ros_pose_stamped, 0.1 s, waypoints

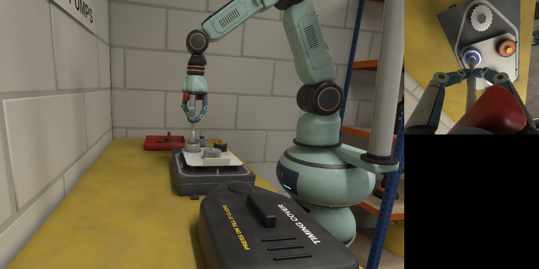R 434 -37 1049, 0 -1 -100, -68 73 -1, 6, tips 0 -11 145, 9 6 145, -10 5 146. Base. Camera 547 748 1161, -18 -96 -21, -98 17 5
pose: {position: {x: 0.4337, y: -0.0367, z: 1.0493}, orientation: {x: -0.366, y: 0.931, z: -0.003, w: 0.001}}
gripper: {position: 0.0059}
thumb: {thumb_x: 0.0000, thumb_y: -0.0107, thumb_z: 0.1455}
index: {index_x: 0.0094, index_y: 0.0056, index_z: 0.1454}
middle: {middle_x: -0.0098, middle_y: 0.0054, middle_z: 0.1459}
base: {forward: 0.0000, left: 0.0000, turn_left: 0.000}

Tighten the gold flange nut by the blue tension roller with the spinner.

pose: {position: {x: 0.4328, y: -0.0372, z: 1.0494}, orientation: {x: -0.153, y: 0.988, z: -0.003, w: 0.000}}
gripper: {position: 0.0034}
thumb: {thumb_x: -0.0020, thumb_y: 0.0052, thumb_z: 0.1363}
index: {index_x: -0.0102, index_y: -0.0028, index_z: 0.1325}
middle: {middle_x: 0.0103, middle_y: -0.0088, middle_z: 0.1308}
base: {forward: 0.0003, left: 0.0000, turn_left: 0.000}
